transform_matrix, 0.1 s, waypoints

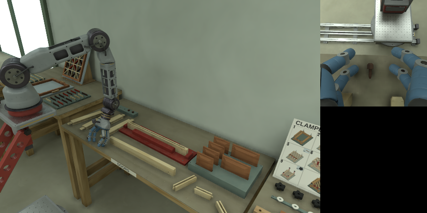R 423 -196 26, -54 -1 -84, -4 100 2, 66, tips 18 -41 147, 18 41 147, -18 39 147, -18 -39 147. Base. Camera -255 -1232 872, 69 56 -45, 63 -77 1
matrix: -0.838 -0.045 -0.544 0.423 -0.047 0.999 -0.010 -0.196 0.544 0.017 -0.839 0.026; gripper: 0.066; thumb: 0.018 -0.041 0.147; index: 0.018 0.041 0.147; middle: -0.018 0.039 0.147; ring: -0.018 -0.039 0.147
base: 0.000 0.000 0.000

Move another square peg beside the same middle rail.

matrix: -0.838 -0.045 -0.544 0.422 -0.047 0.999 -0.010 -0.196 0.544 0.017 -0.839 0.026; middle: -0.018 0.041 0.147; ring: -0.018 -0.041 0.147
